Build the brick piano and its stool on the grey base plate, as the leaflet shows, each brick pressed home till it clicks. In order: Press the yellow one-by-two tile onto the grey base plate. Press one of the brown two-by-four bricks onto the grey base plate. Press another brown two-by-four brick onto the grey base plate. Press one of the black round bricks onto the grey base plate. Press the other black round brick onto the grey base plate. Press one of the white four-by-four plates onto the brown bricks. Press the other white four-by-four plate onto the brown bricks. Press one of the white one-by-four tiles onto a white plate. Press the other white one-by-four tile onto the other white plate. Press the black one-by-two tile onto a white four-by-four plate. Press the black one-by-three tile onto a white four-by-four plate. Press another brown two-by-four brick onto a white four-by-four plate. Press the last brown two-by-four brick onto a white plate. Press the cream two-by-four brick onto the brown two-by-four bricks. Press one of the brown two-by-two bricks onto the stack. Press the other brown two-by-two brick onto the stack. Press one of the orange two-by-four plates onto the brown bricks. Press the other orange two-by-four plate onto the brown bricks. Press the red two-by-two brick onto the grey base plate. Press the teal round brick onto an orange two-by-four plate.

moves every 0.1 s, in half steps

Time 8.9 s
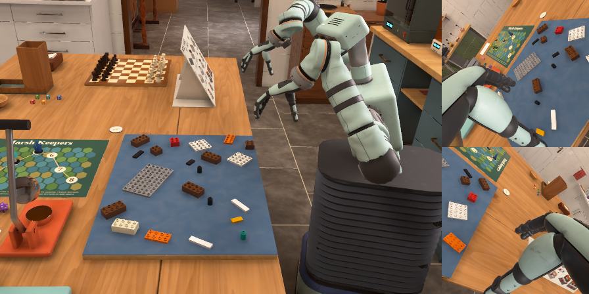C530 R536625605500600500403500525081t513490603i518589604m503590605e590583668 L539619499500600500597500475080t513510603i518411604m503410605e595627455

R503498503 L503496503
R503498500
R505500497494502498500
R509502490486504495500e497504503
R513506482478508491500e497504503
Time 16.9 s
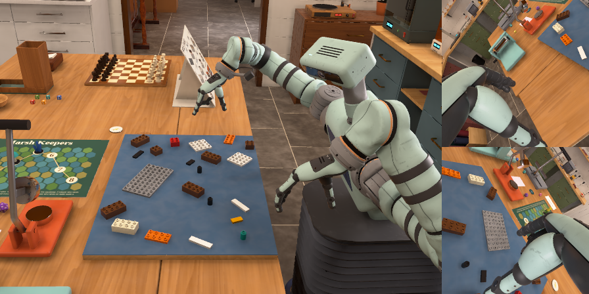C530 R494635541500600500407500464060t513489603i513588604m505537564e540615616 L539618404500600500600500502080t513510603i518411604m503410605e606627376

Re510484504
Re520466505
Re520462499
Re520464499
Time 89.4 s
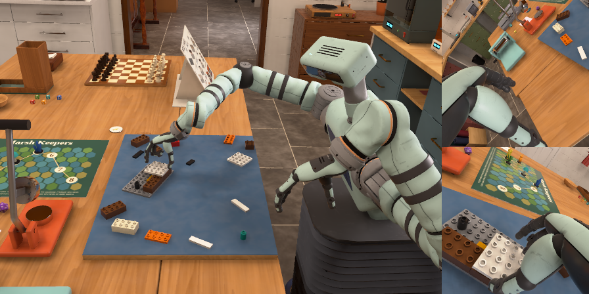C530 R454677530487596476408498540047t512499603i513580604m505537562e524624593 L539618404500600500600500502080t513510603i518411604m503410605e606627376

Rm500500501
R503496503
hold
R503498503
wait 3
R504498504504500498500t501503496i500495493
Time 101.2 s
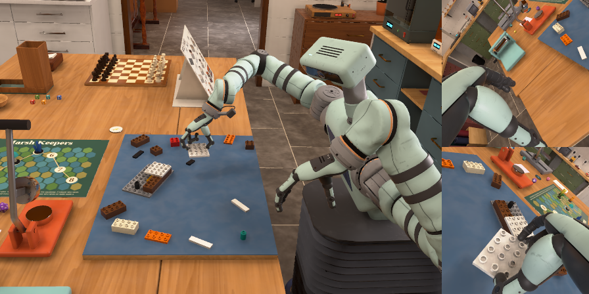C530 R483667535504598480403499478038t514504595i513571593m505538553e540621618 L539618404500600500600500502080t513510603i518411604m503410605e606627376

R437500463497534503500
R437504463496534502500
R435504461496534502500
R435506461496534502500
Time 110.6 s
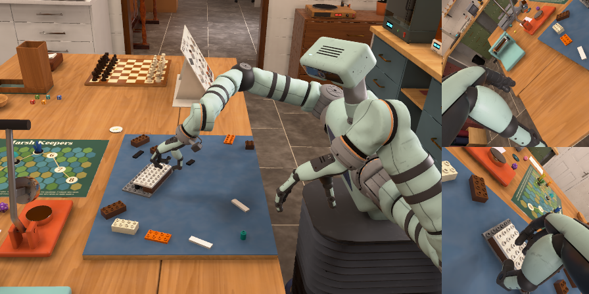C530 R466669508499600500400499510015t514520591i514559592m505537563e521619575 L539618404500600500600500502080t513510603i518411604m503410605e606627376

R585490477500464497500
R587494478500464497500
R584496478500464497500
R584500478500464497500
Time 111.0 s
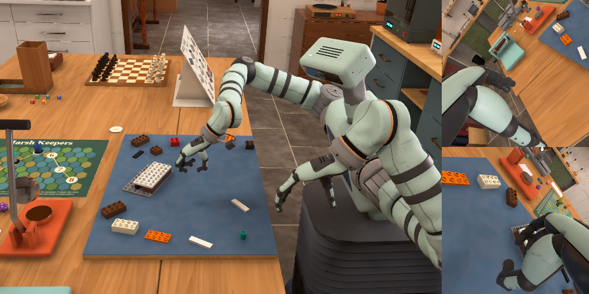C530 R484667503499600500402499482015t514520591i514559592m505537563e523616581 L539618404500600500600500502080t513510603i518411604m503410605e606627376

R585502477500464497500
R584504478499464499500
R584508478499464499500
R585512477500464497500
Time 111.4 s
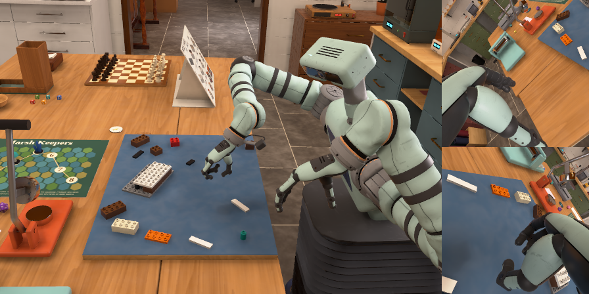C530 R503669498499600499410499456015t514520591i514559592m505537563e523616583 L539618404500600500600500502080t513510603i518411604m503410605e606627376

R582520477501464499500
R567538482501470499500
R548552489499480499500
R527550494499490499500
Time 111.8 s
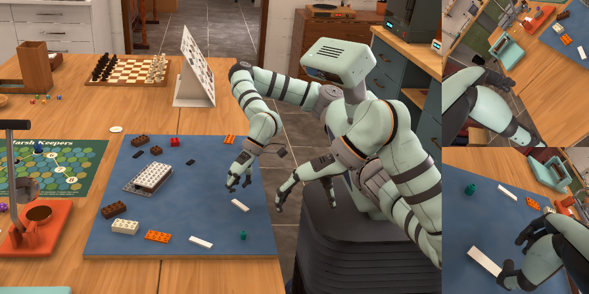C530 R517677493499600500422499438015t514520591i514559592m505537563e521622581 L539618404500600500600500502080t513510603i518411604m503410605e606627376

R510540501
R503520503
R501504501
hold
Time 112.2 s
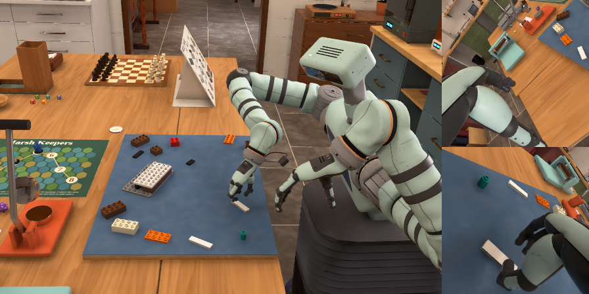C530 R518683493500600500422500437015t514520591i514559592m505537563e520626580 L539618404500600500600500502080t513510603i518411604m503410605e606627376

hold
R503508503
R502518504
R500520503
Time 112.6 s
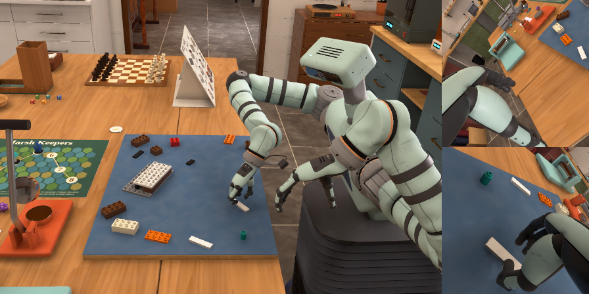C530 R518686493500600500422500437015t514520591i514559592m505537563e520628580 L539618404500600500600500502080t513510603i518411604m503410605e606627376

R500518503500498500500
R501516501
R501514501
R501512501
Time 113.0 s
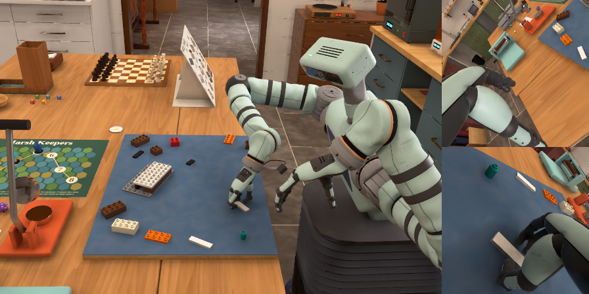C530 R518690493500600500423500436015t514520591i514559592m505537563e519631580 L539618404500600500600500502080t513510603i518411604m503410605e606627376

R501508501
R503504503
hold
Rt500499500
Ri499500501
Rt500502500i500498501
Rt500504500i500496501
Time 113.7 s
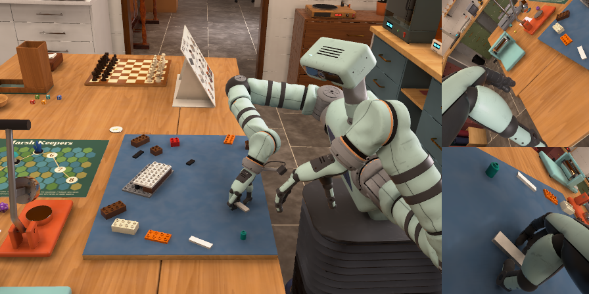C530 R518691493500600500423500436015t514520590i514559591m505537563e519632580 L539618404500600500600500502080t513510603i518411604m503410605e606627376

hold
Ri500496501
Rt500502501i500496501
Ri500496501
Rt500497500
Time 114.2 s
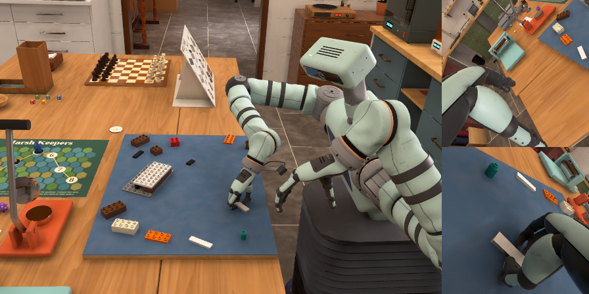C530 R517690493500600500423499436010t514524591i514557591m505537563e519632580 L539618404500600500600500502080t513510603i518411604m503410605e606627376

Ri501495500
hold
hold
Ri500495500
Ri500496501
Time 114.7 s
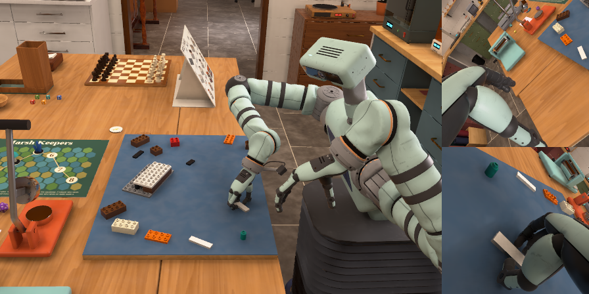C530 R517691493500600500423500436011t514522590i515554591m505537563e519632580 L539618404500600500600500502080t513510603i518411604m503410605e606627376

Ri500496501
Ri501496501
hold
Ri501495500
hold
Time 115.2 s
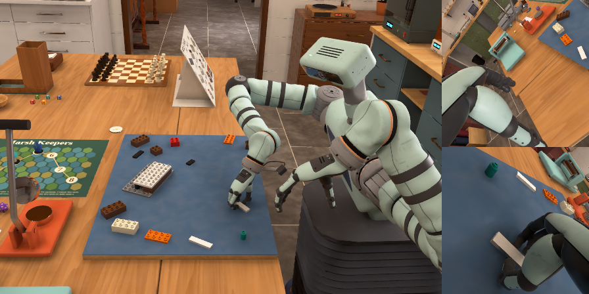C530 R517690493500600500423500436010t514521590i516551591m505537563e519632580 L539618404500600500600500502080t513510603i518411604m503410605e606627376

Ri500496500
Ri500496501
hold
Ri500496501
Ri500496500
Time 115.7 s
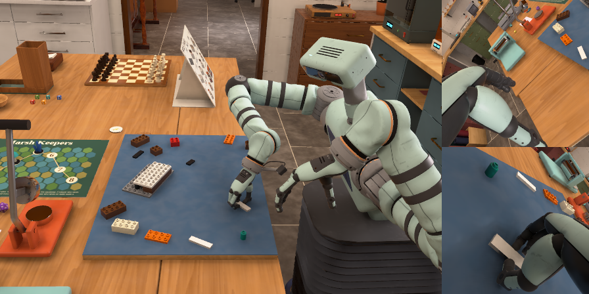C530 R517690493500600500423500436009t514521590i515547591m505537563e519632580 L539618404500600500600500502080t513510603i518411604m503410605e606627376

Rt500501500i500499500
Rt500505499i500497498m500500498
Rt500508498i501494497m500500497
Rt501508497i502492496
Rt501507497i502491496m500500497
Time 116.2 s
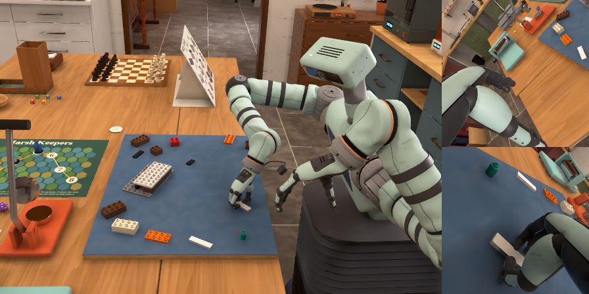C530 R517691493500600500423500436005t515525590i516548591m505537560e519632580 L539618404500600500600500502080t513510603i518411604m503410605e606627376

Rm500500497
hold
Rm500500497
R503502500
R503498500
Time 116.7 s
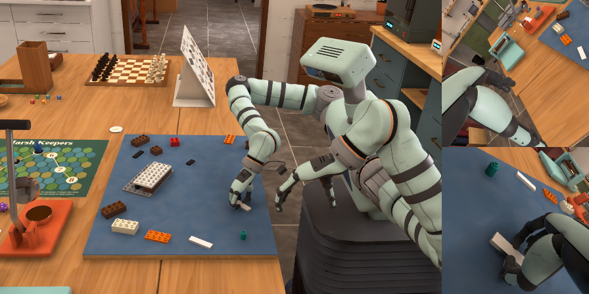C530 R517690494500600500423500436005t515525590i517548591m506537556e519632580 L539618404500600500600500502080t513510603i518411604m503410605e606627376

R503494500m500500498
R503482500
R503464500
R503442503t500505498m500501498
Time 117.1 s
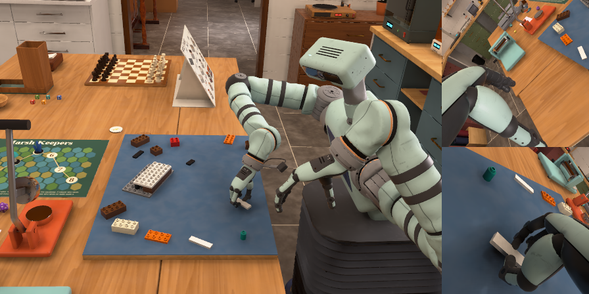C530 R518687493500600500423500436004t515526590i517548592m506537554e520629580 L539618404500600500600500502080t513510603i518411604m503410605e606627376

R496426507500504500500
R469434520499516499500
R440452535499526499500
R426468544499532499500t500501499i499496498m500500501
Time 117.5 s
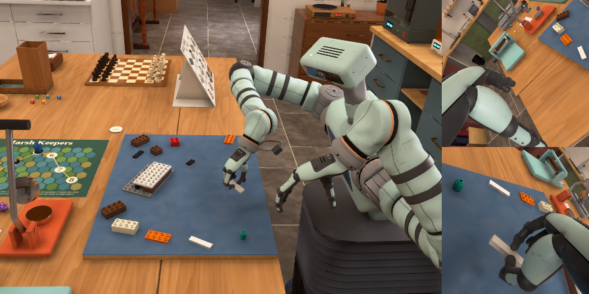C530 R511674497501600499416500445004t515526590i517547592m506538553e522620585 L539618404500600500600500502080t513510603i518411604m503410605e606627376

R425480545497534500500m500499503
R425488545497536500500
R425490545500536500500
R425492545500534500500m500500502
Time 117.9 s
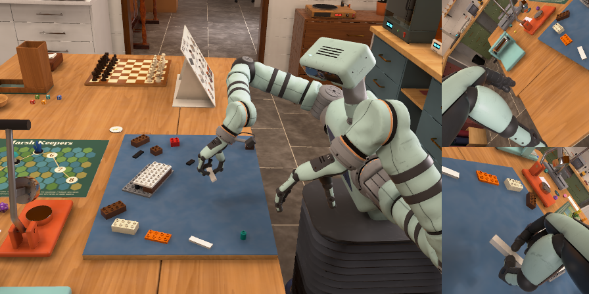C530 R493671507501600498405501470004t515525590i516546592m506537555e524618590 L539618404500600500600500502080t513510603i518411604m503410605e606627376

R425496545499534499500
R423498547499536501500
R423500547499536501500
R425502545499534499500
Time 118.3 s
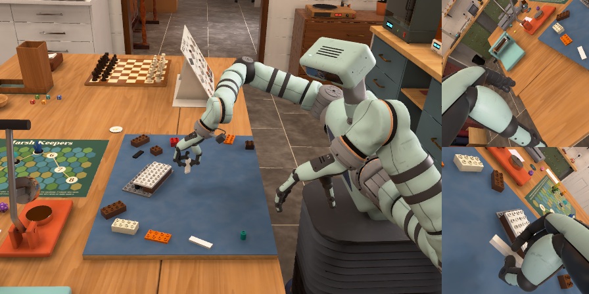C530 R475671517502600496400501496004t515525590i516547592m506537557e524619591 L539618404500600500600500502080t513510603i518411604m503410605e606627376

R426504544499534499500
R425508543500536500500
R426510544500534500500
R432516541499532501500
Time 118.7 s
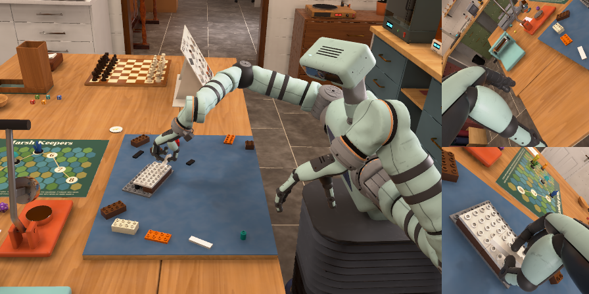C530 R458673527503600494403504523004t515525590i516547592m506537557e522622587 L539618404500600500600500502080t513510603i518411604m503410605e606627376

R440522537499528501500
R459524525500518500500
R481524512501510501500
R495516506
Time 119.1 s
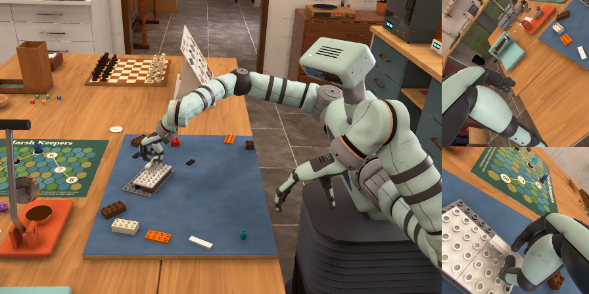C530 R448678532503600494407505537004t515525590i516547592m506537557e520627582 L539618404500600500600500502080t513510603i518411604m503410605e606627376

hold
hold
Rt500503499i501494498m500500501
R503494500
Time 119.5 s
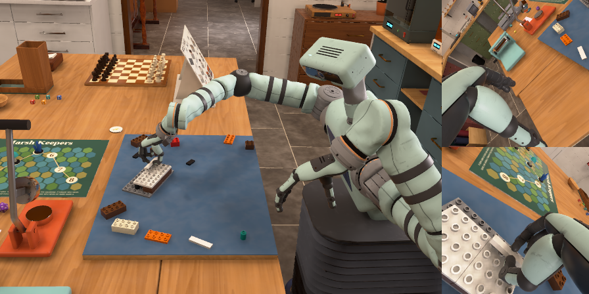C530 R448679532502600494407504538004t515525590i516546592m506537557e520627582 L539618404500600500600500502080t513510603i518411604m503410605e606627376

R506480500
R513464498e503478497
R539460489501500501500
R568464478
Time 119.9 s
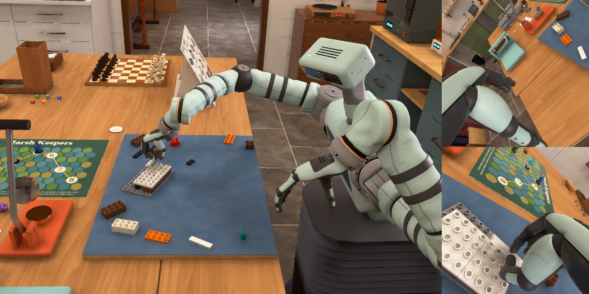C530 R452673531501600495407503538000t515527590i517542591m506537558e521622583 L539618404500600500600500502080t513510603i518411604m503410605e606628376

R586474472503500500500t500504499i500496498
R597488469506500500500t499502501i499501501m500500505
R599500467506502500500t500504501
R596512468504502498500t500505501
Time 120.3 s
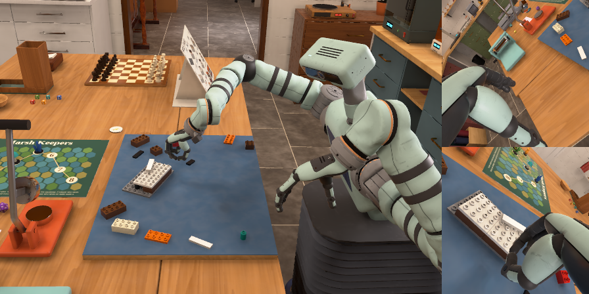C530 R472671524499600497408500538000t515530590i516542591m506537561e524614585 L539618404500600500600500502080t513510603i518411604m503410605e606627376

R570522479504500498500t500505500
R531514493t500505500
Rt500502499i500498499
R501498501i501497498m500500498
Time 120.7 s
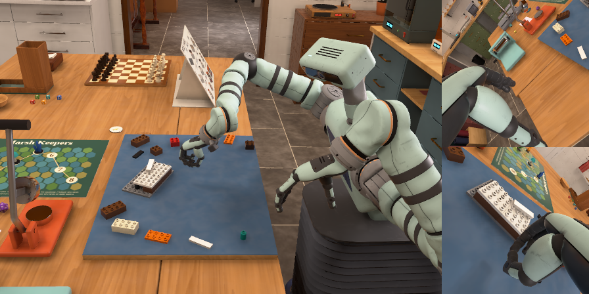C530 R480674521500600499408500538000t514534591i516543592m506537562e524613583 L539618404500600500600500502080t513510603i518411604m503410605e605627376

R500494503500500500500
R489480506500496500500t500497500i499503500
R472472513500490500500t500491501i498512501m500500501
R449474521500484500500t500488501i498516501
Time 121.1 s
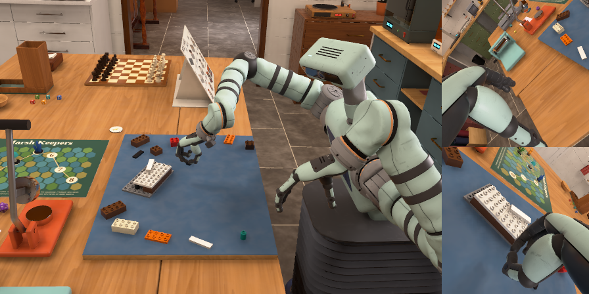C530 R477671522500600500406500535000t514530591i516546591m506537561e524613584 L539618404500600500600500502080t513510603i518411604m503410605e605627376

R427480528500478503500t500489500
R415490532500476503500
R413498532500474503500
R420508530500476503500
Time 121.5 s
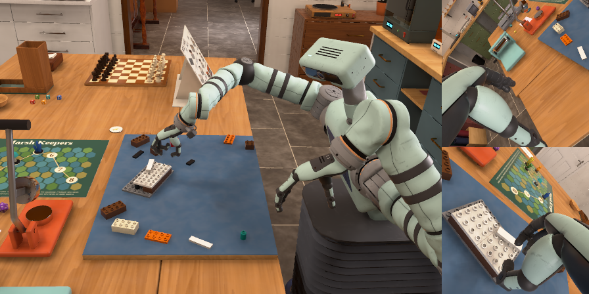C530 R459669529500600500402500518015t514520591i514559592m506537562e523620588 L539618404500600500600500502080t513510603i518411604m503410605e605627376

R432516525500480503500
R454520518500486503500
R477520511500492503500
R493510505
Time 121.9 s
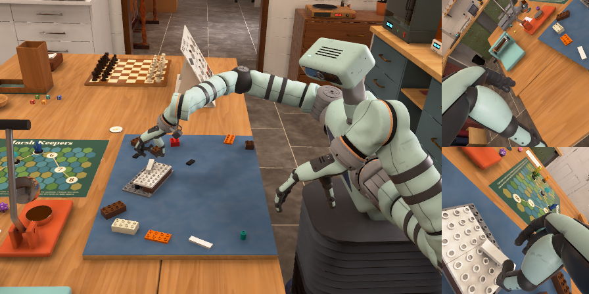C530 R448673532500600501400499507016t514520591i514559592m506537562e521627588 L539618404500600500600500502080t513510603i518411604m503410605e606628376

R500502503
hold
hold
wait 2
R503496500
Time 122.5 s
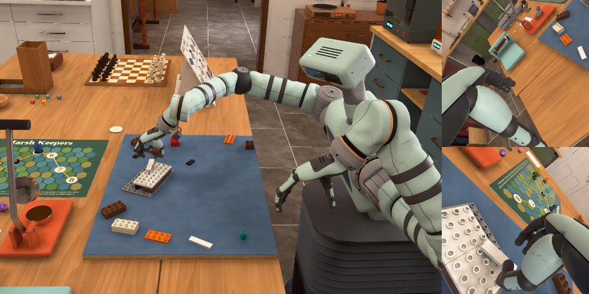C530 R447674533499600501400499506016t514520591i514559592m506537562e521627588 L539618404500600500600500502080t513510603i518411604m503410605e606627376

R503494500
hold
hold
R503506503499498499500
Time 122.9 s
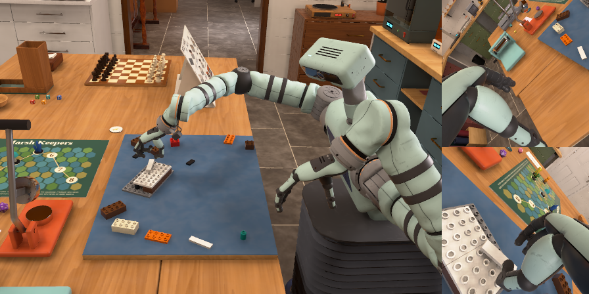C530 R448674532499600501400499506016t514520591i514559592m506537562e521627588 L539618404500600500600500502080t513510603i518411604m503410605e606627376

R502514504
R500516503
R501516501499498499500
R503516503
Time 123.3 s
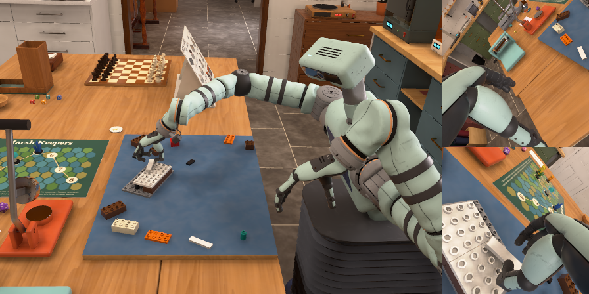C530 R447677532500600500400500505016t514520591i514559592m506537562e521629588 L539618404500600500600500502080t513510603i518411604m503410605e606627376

R503516503
R503514503
R501510501
R501504501
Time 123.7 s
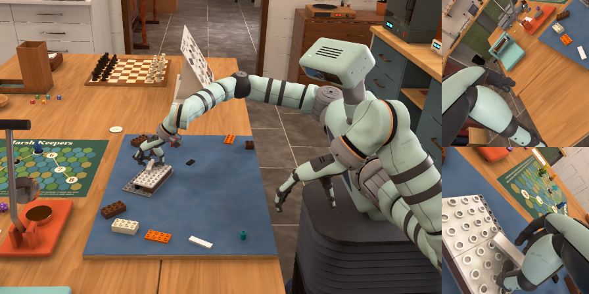C530 R447681532500600500400500505016t514519591i514559592m506537562e521631588 L539618404500600500600500502080t513510603i518411604m503410605e606627376

hold
hold
Rt500503500i500497499
Rt500505500i500494499
Ri500495500
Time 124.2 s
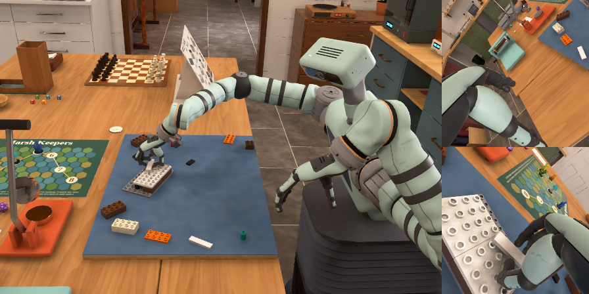C530 R447682532500600500400500505011t514522590i515555591m506537562e521632588 L539618404500600500600500502080t513510603i518411604m503410605e605627376

Ri501495500
Ri500495500
Rt501502500i501495500
Rt501502500i501495500
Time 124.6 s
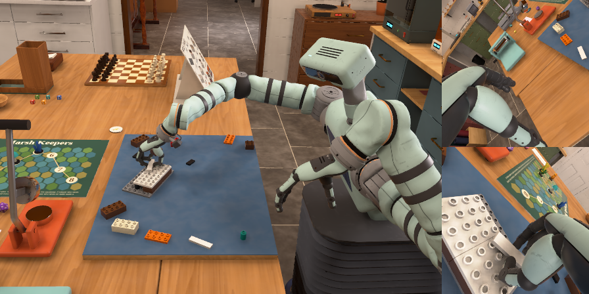C530 R447682532500600500400500505007t514525590i515551592m506537562e521632588 L539618404500600500600500502080t513510603i518411604m503410605e605627376

Rt500500499i500499499
Rt500503498i500496497m500500498
Rt500507497i501493495m500500497
Rt501507498
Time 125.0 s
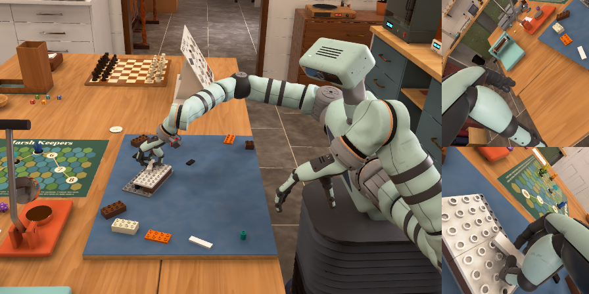C530 R447682532500600500400500505005t514526589i515549591m506537560e521632588 L539618404500600500600500502080t513510603i518411604m503410605e605627376

Rt501508498i502492496m500500497
hold
Rm500500497
hold
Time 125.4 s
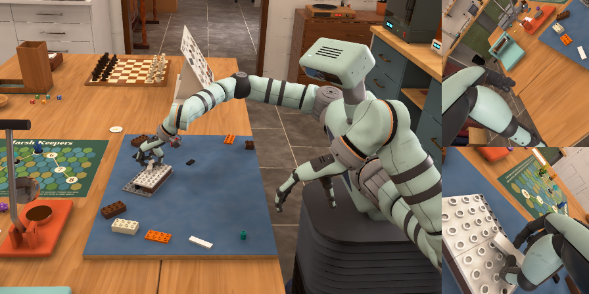C530 R447682532500600500400500505005t515526590i516549591m506537557e521632588 L539618404500600500600500502080t513510603i518411604m503410605e606627376

R503494503
R503488503m500500498
R501482501
R501478501500504500500
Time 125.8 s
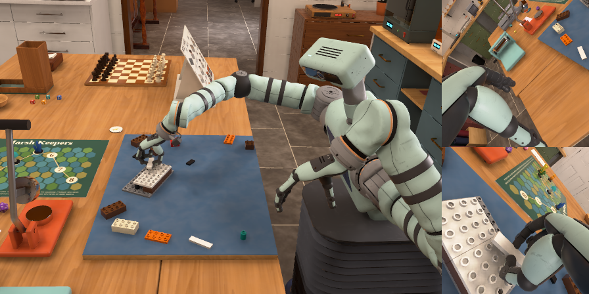C530 R447679532500600499400500505005t515526590i516550591m506537555e521631588 L539618404500600500600500502080t513510603i518411604m503410605e606627376

R503484503497516500500m500501498
R506492502496526499500
R506496502494530498500
R504496501494530498500e496490478
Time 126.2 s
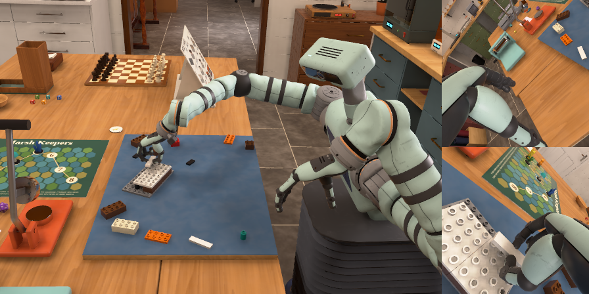C530 R448678533501600496403502524005t515526590i516549591m506538553e521629586 L539618404500600500600500502080t513510603i518411604m503410605e606627376

R504500501496528499500
R503500503497524497500
R503498503
R504498501500504500500
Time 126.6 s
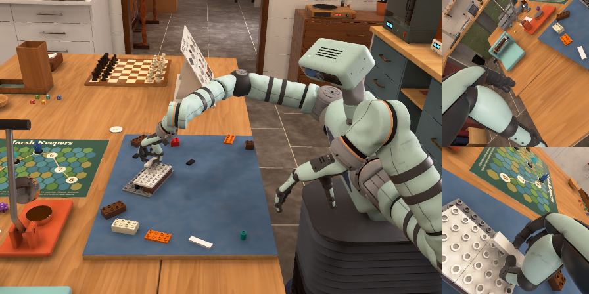C530 R448679532502600494407504537005t515526590i516549591m506538553e520627583 L539618404500600500600500502080t513510603i518411604m503410605e605628376

hold
hold
R501500501507500504500
R501504501515502508500
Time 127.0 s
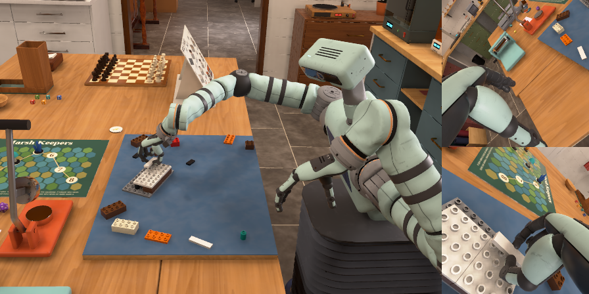C530 R448679533500600498408501538005t515526590i516549591m506538553e520627582 L539618404500600500600500502080t513510603i518411604m503410605e605628376

R503506503516504509500
R503504503515504508500
R503500503509504505500
R503498503503502503500
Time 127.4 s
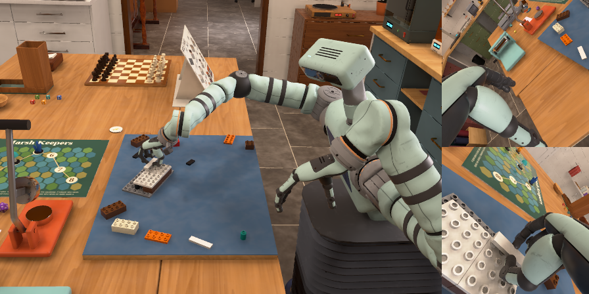C530 R448680533495600506409493541005t515526590i516549591m506538553e519627579 L539618404500600500600500502080t513510603i518411604m503410605e605628376

hold
hold
R503500500
R503502500
hold
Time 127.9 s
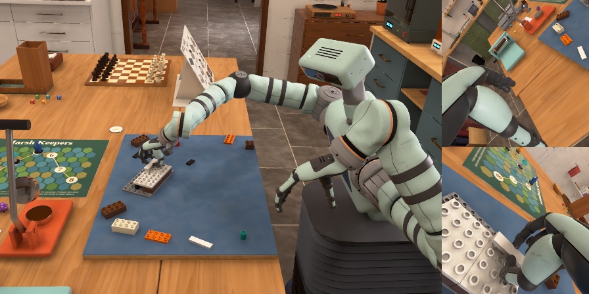C530 R448681533495600506409492541005t515526590i516549591m506538553e519627579 L539618404500600500600500502080t513510603i518411604m503410605e605628376

R503500503
R503500503
R503500503
hold
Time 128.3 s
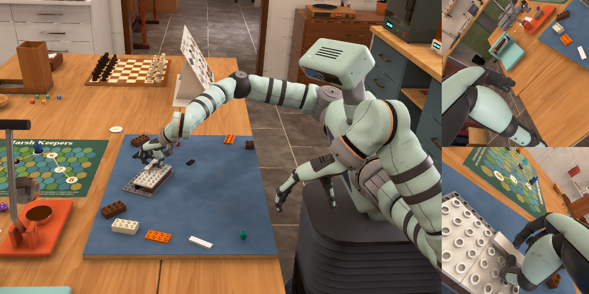C530 R448681533495600506409493541005t515526590i516550591m506538553e519628579 L539618404500600500600500502080t513510603i518411604m503410605e605628376

R501502501
R501504501
R503504503
R503504503
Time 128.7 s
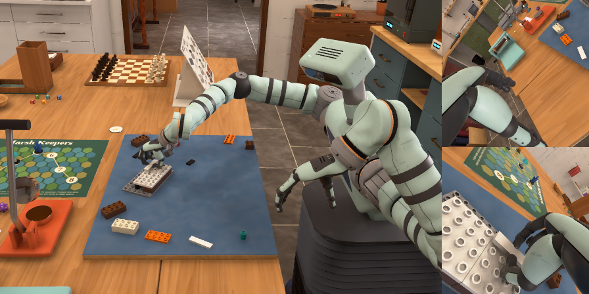C530 R448682533495600506409493541004t515527589i516550592m506538553e519628579 L539618404500600500600500502080t513510603i518411604m503410605e605628376

hold
hold
R501502501t501503499i500495498
R501498501t500499500i500499500
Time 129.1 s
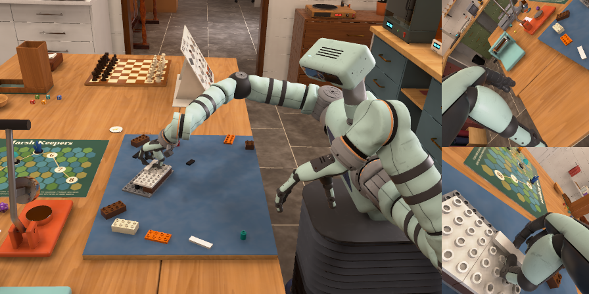C530 R448682533495600506409493541004t515527589i516550592m506538553e519628579 L539618404500600500600500502080t513510603i518411604m503410605e605628376

Ri500501500
R503496503t500498500i500502499
R503486503t500497501
R503476503t500496502i500503500
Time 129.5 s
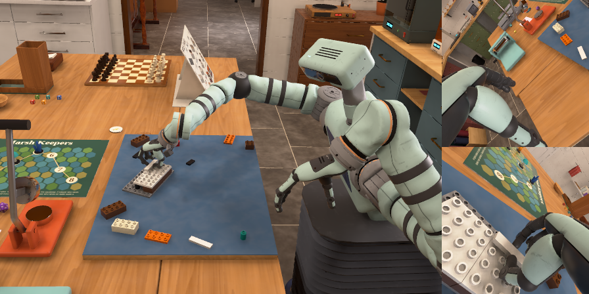C530 R448681533495600506409493541007t515525589i516552591m506538553e519628579 L539618404500600500600500502080t513510603i518411604m503410605e605628376

Rt499496501
hold
R501494501t500498499i500501500
hold
